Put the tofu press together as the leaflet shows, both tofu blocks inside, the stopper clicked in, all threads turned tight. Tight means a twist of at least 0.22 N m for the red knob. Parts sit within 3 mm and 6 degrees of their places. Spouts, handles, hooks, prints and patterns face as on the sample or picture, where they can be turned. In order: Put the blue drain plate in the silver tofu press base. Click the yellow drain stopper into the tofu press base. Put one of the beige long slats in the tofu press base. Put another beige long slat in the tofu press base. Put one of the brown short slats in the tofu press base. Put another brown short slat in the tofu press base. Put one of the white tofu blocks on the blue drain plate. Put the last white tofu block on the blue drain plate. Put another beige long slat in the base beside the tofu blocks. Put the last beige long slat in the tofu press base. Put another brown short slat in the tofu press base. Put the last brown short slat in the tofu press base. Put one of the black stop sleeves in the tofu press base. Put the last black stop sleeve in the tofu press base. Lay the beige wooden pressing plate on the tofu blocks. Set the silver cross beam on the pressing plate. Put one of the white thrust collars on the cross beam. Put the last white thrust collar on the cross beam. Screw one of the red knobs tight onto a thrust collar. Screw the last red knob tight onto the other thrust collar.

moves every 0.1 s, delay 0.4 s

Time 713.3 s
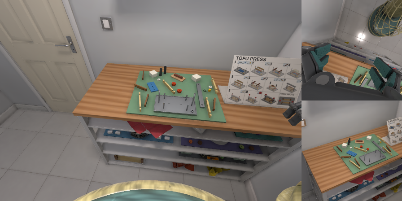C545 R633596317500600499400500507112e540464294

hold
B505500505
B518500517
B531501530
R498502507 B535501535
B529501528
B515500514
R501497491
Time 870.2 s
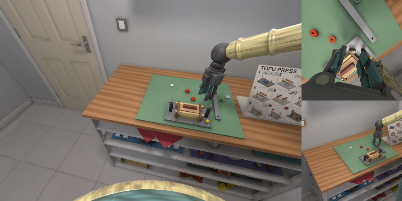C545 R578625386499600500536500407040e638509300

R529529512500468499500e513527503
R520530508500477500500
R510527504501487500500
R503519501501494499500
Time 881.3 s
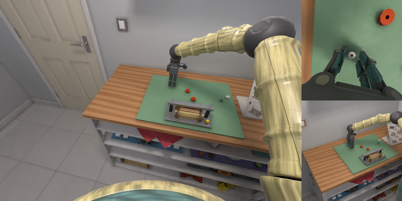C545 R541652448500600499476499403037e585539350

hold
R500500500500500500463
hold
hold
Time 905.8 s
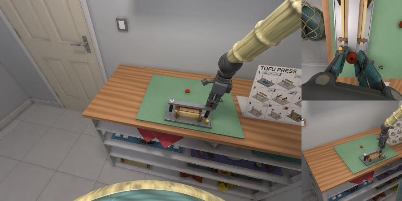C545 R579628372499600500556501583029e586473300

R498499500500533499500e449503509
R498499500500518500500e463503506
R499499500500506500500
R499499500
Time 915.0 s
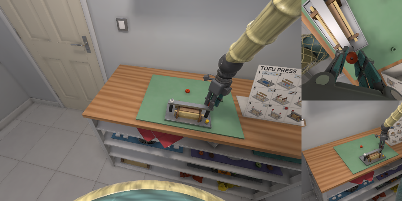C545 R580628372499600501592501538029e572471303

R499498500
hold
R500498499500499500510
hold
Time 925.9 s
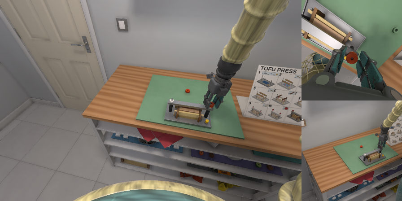C545 R579628372500600501600500506039e550472308

R500499500500452500500
R501499499500445500500
R500499500500444500500e544500493
R499499500500444499500e545503493
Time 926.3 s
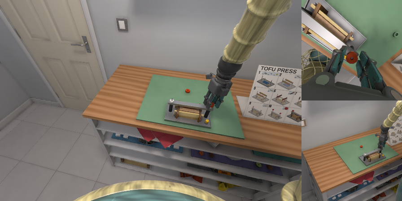C545 R580628372500600501598500522039e554472307

R500499500500444499500
R500500500499443500500
R500500500499444500500e546510494
R500500500500444500500
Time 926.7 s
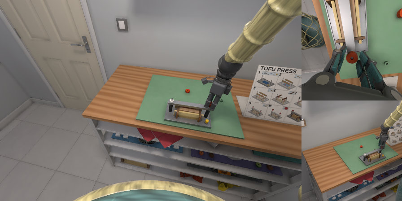C545 R579628372499600500554500584039e571471304

R500500499500444500500e546514493
R500499499500450500500
R500499500500462500500e531513495
R499500500500476499500
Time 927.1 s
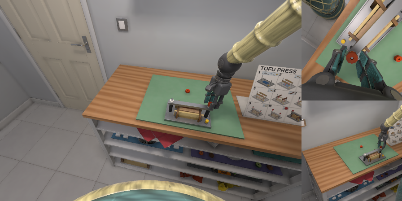C545 R579628372500600499471501596039e590474300

R499500500500489499500
hold
hold
hold
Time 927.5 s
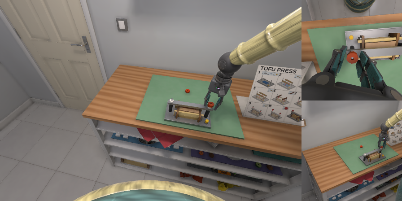C545 R579628372500600499414500552039e607480297

hold
R499500500500501500485
hold
hold
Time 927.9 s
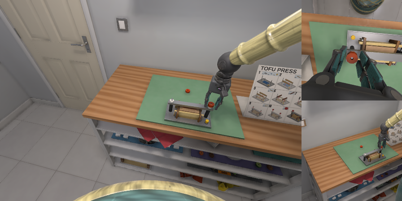C545 R580628372501600500410501543039e609480297

hold
R500500500500501500500
R500501500500510500500
R500501500500520500500e488495503
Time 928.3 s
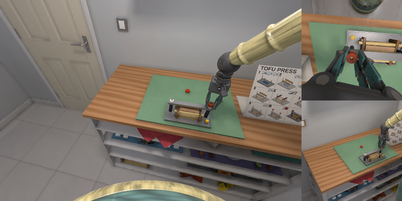C545 R579628372501600500410501544027e608480297

R500502500500530500500
R500502500500537501500
R500502500500539500500
R500502500500538500500e470491504
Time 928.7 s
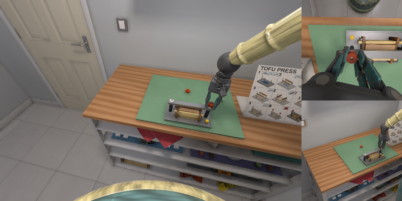C545 R579628372500600499415501553027e607480297

R500501500501529500500
R500501499501518500500
R500501499500508500500
hold
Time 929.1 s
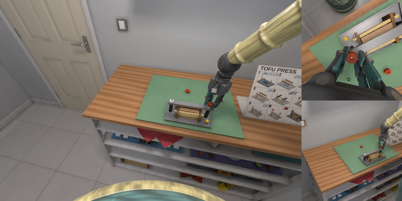C545 R580628372500600499454501589027e596476300

hold
R500501500500512500500
R500501500500525500500
R500501500500535500500e474495505
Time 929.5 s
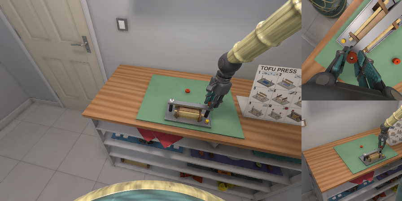C545 R579628372499600499475501597027e590474300

R499501500501540500500
R500501500501536500500
R500501500500527499500e479498504
R500501500500514499500
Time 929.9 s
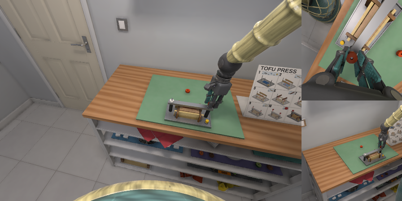C545 R580628372499600499500501600027e585473301

hold
hold
R500501500500511500500
R500501500501523500500
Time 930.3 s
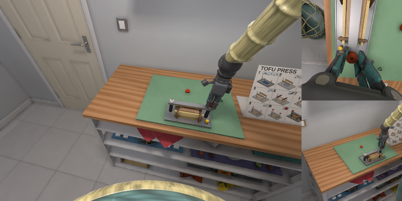C545 R580628372499600500545501589027e575471303

R499501500500533500500
R499501500500539500500
R499501500500534500500
R499501500500525500500
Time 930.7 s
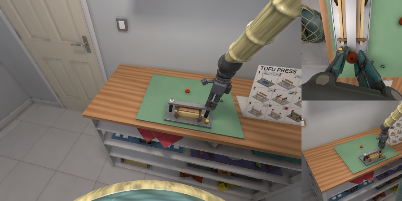C545 R579628372499600500556501583027e573471304

R499501500500514500500
hold
hold
R499501500500513500500e492501502
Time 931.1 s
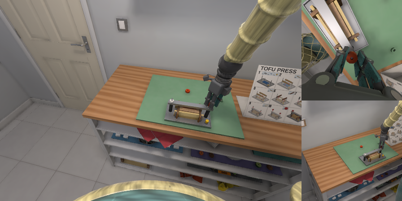C545 R580628372499600500589501546027e561471306

R499501500500527500500
R499501500500539500500
R499501500500546500500
R499501500500540500500e457510508
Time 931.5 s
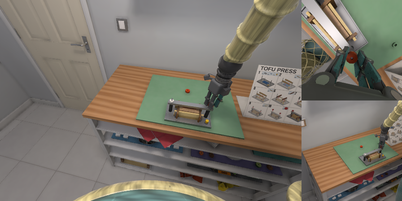C545 R579628372499600500593501536027e558471306

R499501500500529500500
R499501500500516500500
R499501500500506500500
hold
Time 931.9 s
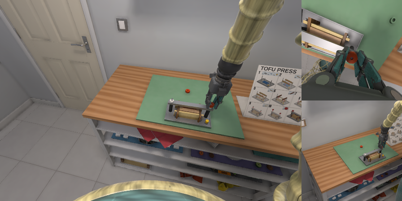C545 R580628372500600501598501478027e545473309

hold
R499501500500500500512
hold
hold
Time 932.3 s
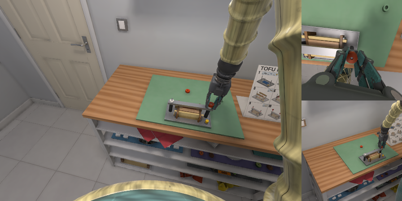C545 R580628372500600501591500459027e536476310

hold
R500499500500492500500
R500499500500479500500
R500500500500464500500
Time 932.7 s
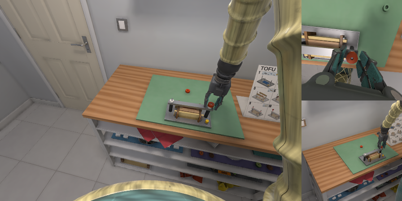C545 R580629372500600501591500459039e536476310

R500500499500452500500
R500499500500445500500
R500499500500443499500e545494492
R500499500500444499500
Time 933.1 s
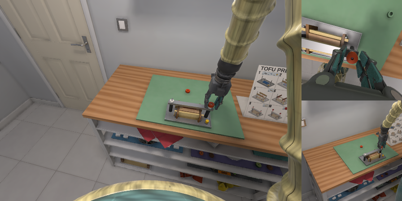C545 R580629372500600501598500479039e540475310

R500500500499444500500
R500499500499444500500
R500499500500444500500e546502492
R500499499500444500500
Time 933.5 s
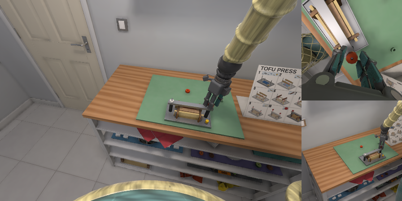C545 R579628372500600500582500558039e557471306

R500500499500444500500
R500500500500450500500e541508494
R500500500500461500500
R500500500500476500500
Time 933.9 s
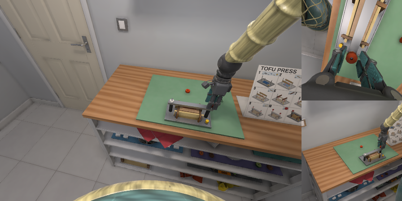C545 R580628372500600500510500600039e575471303

R499500500500490500500
hold
hold
hold
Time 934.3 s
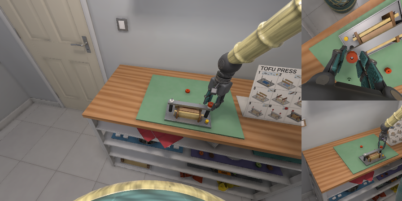C545 R580628372500600500445500584039e592474300

R500499499500500500485
hold
hold
hold
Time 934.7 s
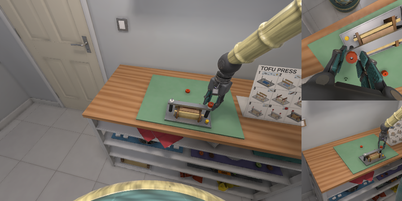C545 R579628372500600500441500581039e594475300

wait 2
R500501500500506500500
R500502500500516500500e489499503
R500502500500526500500
R499502500500534500500
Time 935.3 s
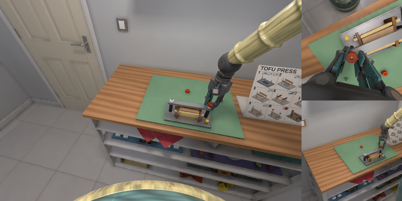C545 R579628372500600500441500581028e594475299

R499502500500539500500e469495507
R499502500500541500500
R500502500500535500500
R500501500500525500500
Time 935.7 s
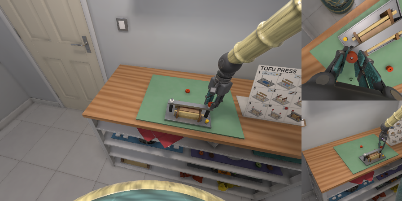C545 R579628372499600500459500591028e590474300

R500501500500515500500
hold
hold
R499501500500503500518
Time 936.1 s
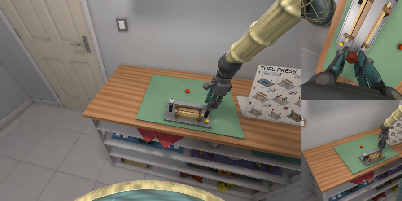C545 R580628372499600500512500599028e578472302

hold
hold
R500500500
R500498500
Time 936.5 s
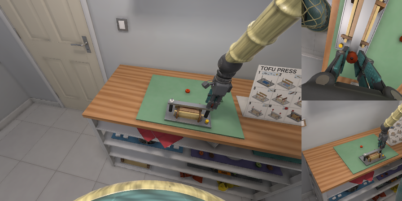C545 R580628372499600500522500597027e575471303

R500492500
R499485502500499500500
R496481511500495500500e503496493
R494481521500490500500e506500498
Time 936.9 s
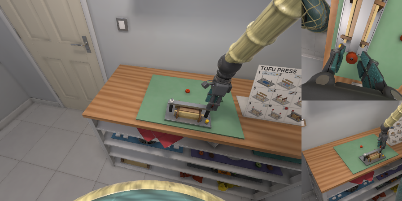C545 R579629372499600500525500597046e574471303

R493490528500479500500e514507506
R493499529500468500500e522514512
R493504525500463500500e527516514
R494505520500463500500e528516512
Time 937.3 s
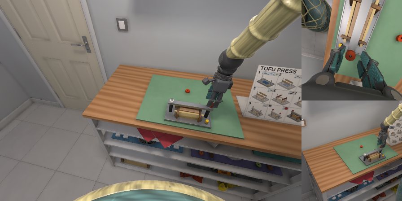C544 R579623374499600500522500598046e575470301

R495505518500462500500e528517511
R495505516501463500500e528518509
R496506515501463500500e528518509
R496505515501462500500e526519509
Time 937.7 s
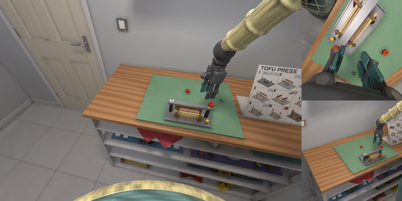C545 R576621385499600499480500598046e583474304

R496506514500462500500e525520509
R496505513500463500500e524520509
R496505512500463500500e523520508
R496505513501462500500e522521508
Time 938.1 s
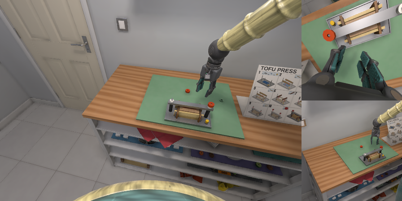C545 R574623393500600500430500571046e595482308

R496505513501462500500e520522508
R496505513500463500500e519522509
R496506512500463500500e517522509
R497505513500463500500e515522509
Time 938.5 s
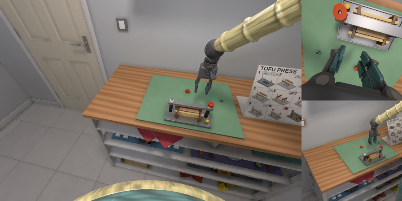C545 R573626399500600499402500522046e605491312

R496505512500462500500e514522509
R496505513501462500500e512522509
R496506513501462500500e510522509
R496506514500463500500e508522510
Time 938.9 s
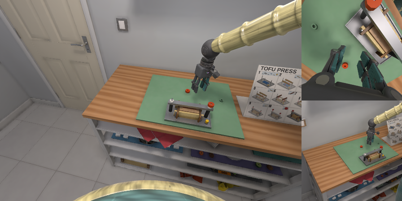C545 R571628405500600500406500465046e613501316

R496506514500462500500e507522511
R496507515500462500500e506521510
R495508516500463500500e503522511
R494509517501463500500e501522512
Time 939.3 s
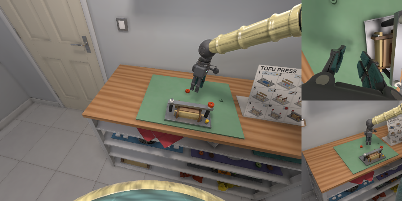C545 R570630411500600500440500420046e619510320

R494511519501462500500e499523514
R494513521500463500500e497524515
R494517521500471500500e494525516
R495519518501481500500
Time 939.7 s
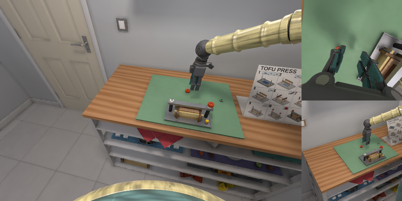C545 R569633417500600499493499400046e621520325

R496515511501490500500
R498509505
R499504501
hold
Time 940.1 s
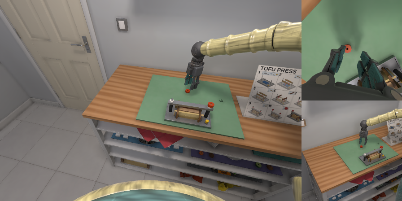C545 R567640426500600499544499410046e620530331

R500499500500500500500
hold
R499501499
R499506499
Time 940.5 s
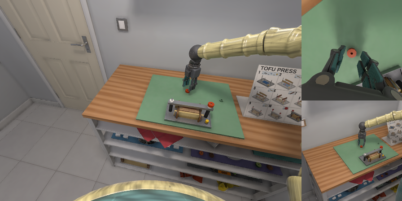C545 R566644429500600500551500414046e618534334

R500512500
R500516500
R500517500
R499514500
R499508500
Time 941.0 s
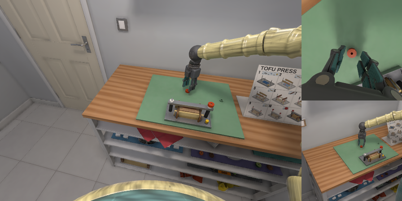C545 R566645429500600500551500414046e618535335

R500503500
hold
hold
hold
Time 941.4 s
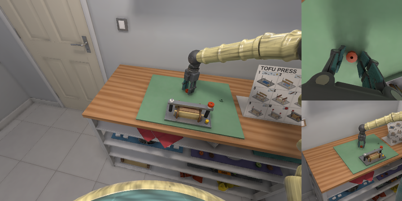C545 R566652429500600500551500414046e617538336

R499499500500500500481
hold
hold
hold
